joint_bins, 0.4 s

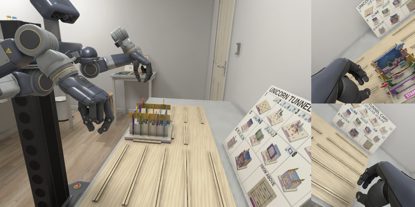R joints 97 93 -61 110 93 -80 16, 397 -393 997, 0 1 -100, 100 0 0, 13, tips 15 33 124, 24 61 125, 6 61 125, -10 40 66, -21 39 59. L joints 34 105 -58 112 79 -107 75, 419 87 1042, 0 0 -100, -100 1 0, 13, tips 15 -33 124, 24 -61 125, 6 -61 125, -10 -40 66, -21 -39 59. Torso joints 455. Base. Camera 605 -808 1197, -13 95 -29, 99 14 1

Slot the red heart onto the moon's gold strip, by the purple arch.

done
